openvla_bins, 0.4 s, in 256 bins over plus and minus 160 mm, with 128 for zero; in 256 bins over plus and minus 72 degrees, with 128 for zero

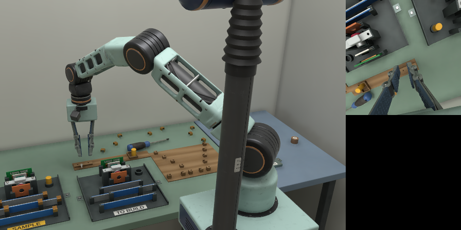R -303 119 1420, -3 90 43, -97 7 -21, 22. Base. Camera 803, 3 -90 -43

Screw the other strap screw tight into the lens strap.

115 138 138 129 102 116 41 128 128 128
